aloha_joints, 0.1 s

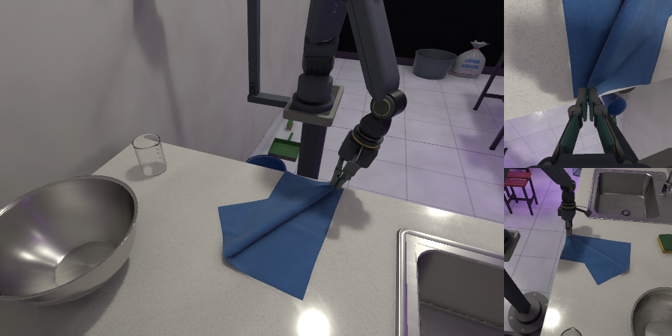R joints -11 31 26 121 -34 47 67, 402 135 941, -2 -25 -97, -8 -96 25, 2. Camera 964 140 1413, -72 -30 -63, -38 93 -1
[-0.193, 0.532, 0.460, 2.110, -0.602, 0.815, 1.173, 0.02]

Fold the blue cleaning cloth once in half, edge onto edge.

[-0.212, 0.555, 0.451, 2.105, -0.614, 0.810, 1.189, 0.13]
